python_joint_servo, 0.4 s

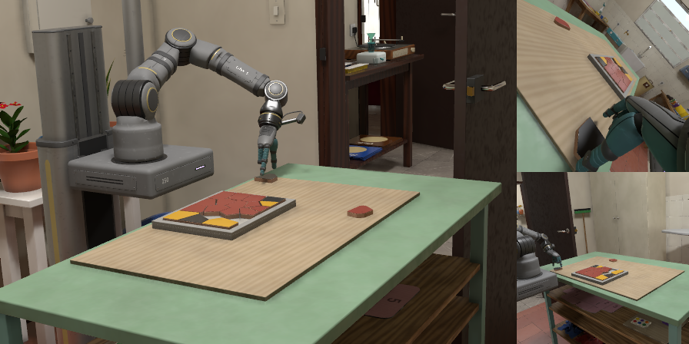R joints -102 61 -67 108 23 67 107, 345 194 43, 0 -3 -100, 15 -99 3, 53, tips 12 -6 105, 12 83 106, 5 37 62. Torso joints 525. Base. Camera 1461 -1657 552, -51 83 -23, 85 52 -4
arm.servo_j([-1.782, 1.057, -1.165, 1.878, 0.404, 1.171, 1.874])
arm.gripper.move(0.053)
arm.move_thumb(0.012, -0.006, 0.105)
arm.move_index(0.012, 0.083, 0.106)
arm.move_middle(0.005, 0.037, 0.062)
torso.move(0.525)
base.move(0.000, 0.000, 0.000)

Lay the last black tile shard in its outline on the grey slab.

arm.servo_j([-1.788, 1.067, -1.157, 1.876, 0.419, 1.163, 1.872])
arm.move_thumb(0.013, -0.005, 0.104)
arm.move_index(0.012, 0.084, 0.106)
